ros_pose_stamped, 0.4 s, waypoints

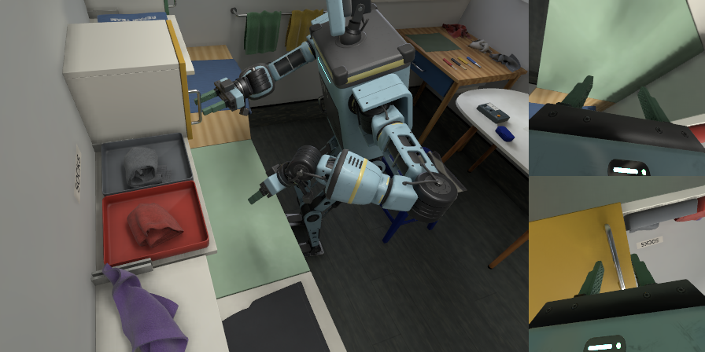R 588 148 392, 90 40 -17, -41 91 1, 49. L 419 402 249, 43 -22 -88, 77 60 23, 80. Base. Camera 575 979 1012, -17 -64 -75, -98 15 10
right_pose: {position: {x: 0.5876, y: 0.1480, z: 0.3916}, orientation: {x: -0.157, y: 0.748, z: 0.138, w: 0.630}}
right_gripper: {position: 0.0486}
left_pose: {position: {x: 0.4195, y: 0.4017, z: 0.2493}, orientation: {x: 0.448, y: 0.859, z: 0.005, w: 0.249}}
left_gripper: {position: 0.0803}
base: {forward: 0.0000, left: 0.0000, turn_left: 0.000}

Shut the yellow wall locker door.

right_pose: {position: {x: 0.5493, y: 0.1319, z: 0.3989}, orientation: {x: -0.157, y: 0.748, z: 0.137, w: 0.630}}
right_gripper: {position: 0.0597}
left_pose: {position: {x: 0.4196, y: 0.4018, z: 0.2497}, orientation: {x: 0.448, y: 0.859, z: 0.005, w: 0.249}}
base: {forward: 0.0000, left: -0.0001, turn_left: 0.000}
